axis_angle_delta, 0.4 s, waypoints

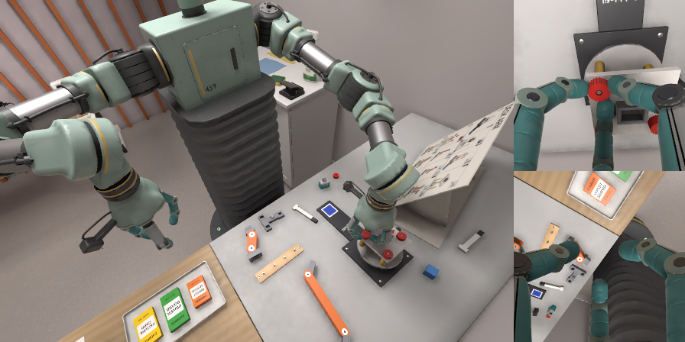R 398 -336 314, 0 0 -100, -100 0 0, 44, tips 0 -30 146, 26 15 146, -26 15 146. L 607 92 113, 0 0 -100, -42 91 0, 20, tips 0 18 146, 13 -13 146, -17 -3 146. Base. Camera 742 -256 725, -63 30 -72, 55 82 -14

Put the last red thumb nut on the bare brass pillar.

right position: 0.0 0.0 0.0; rotation: -0.92 -0.40 -0.02 0.1; gripper: 4.4; thumb: 0.0 -0.1 0.0; index: 0.0 0.0 0.0; middle: 0.0 0.0 0.0
left position: 0.0 0.1 0.1; rotation: 0.00 -0.01 1.00 6.4; gripper: 2.5; thumb: 0.0 0.3 0.0; index: 0.4 0.1 0.0; middle: -0.2 -0.6 0.0
base: 0.0 0.0 0.0
